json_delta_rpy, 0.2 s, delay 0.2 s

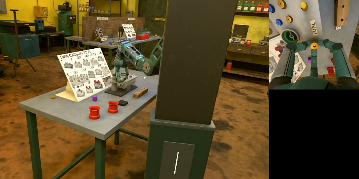R 460 335 112, 0 0 -100, -91 -41 0, 20, tips 0 -18 152, 17 10 152, -15 9 152. Base. Camera -865 131 545, 94 7 -35, 10 -99 7

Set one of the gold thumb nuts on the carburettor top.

{"arm": {"rotation": {"roll": 0.1, "pitch": 0.0, "yaw": -19.7}, "grip": 0.03, "thumb": {"thumb_x": 0.0, "thumb_y": 1.4, "thumb_z": -0.8}}}
